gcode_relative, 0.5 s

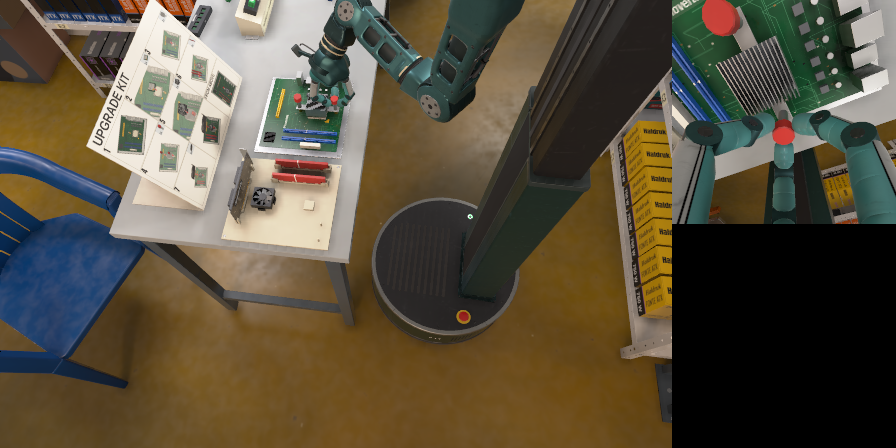R 373 -140 64, -1 -1 -100, -79 -61 1, 19, tips 0 -18 152, 15 9 152, -15 9 152. Base. Camera 158 593 968, 15 -39 -91, -98 -18 -9

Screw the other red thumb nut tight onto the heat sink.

G91 G1 X-0.5 Y0.0 Z0.5 A0.1 B-0.3 C1.5 S0.3
M100 (thumb) 0.0 7.8 -3.2
M100 (index) -10.7 -6.3 -6.0
M100 (middle) 11.0 -5.9 -6.3
